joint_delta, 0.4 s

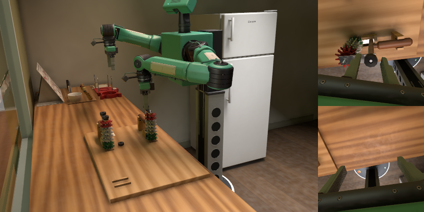R joints 107 32 -90 111 -73 94 -101, 494 -86 310, 0 0 -100, 0 -100 0, 110. L joints 68 76 -65 131 -92 96 -141, 413 350 176, -1 1 -100, -26 -96 0, 42. Torso joints 686. Base. Camera 768 1620 580, -30 -91 -30, -94 32 -4

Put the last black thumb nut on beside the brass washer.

R501500501499501501499500 L551491497483544537732500 T499 B500500500
